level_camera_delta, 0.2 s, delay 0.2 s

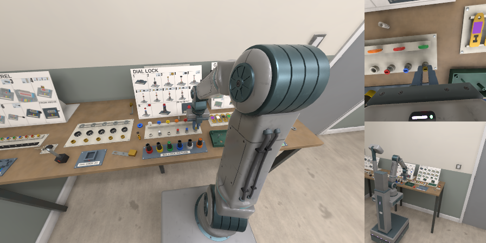R 78 522 455, -1 100 0, 99 1 13, 13. Base. Head -7 46. Camera 562, 0 72 69, 100 0 0

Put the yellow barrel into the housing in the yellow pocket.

R497477497500500500487 E500500
